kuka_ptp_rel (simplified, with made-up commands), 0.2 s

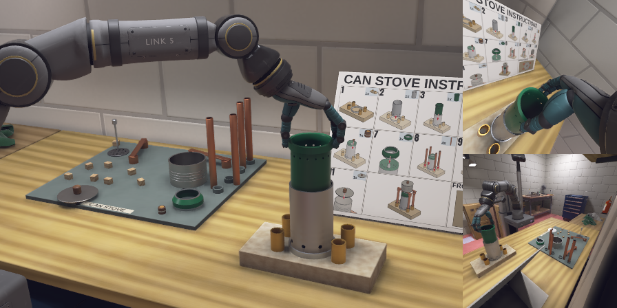R joints 46 42 -9 51 -2 49 24, 460 -484 233, 14 1 -99, 33 -94 4, 66, tips 13 0 105, 18 79 105, 3 79 105. Torso joints 525. Base. Camera -417 -787 573, 83 43 -36, 44 -90 -5

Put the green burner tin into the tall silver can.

PTP_REL {A1 -0.45, A2 0.49, A3 -0.31, A4 4.48, A5 -0.15, A6 -4.91, A7 0.61}
GRIP(51.7)
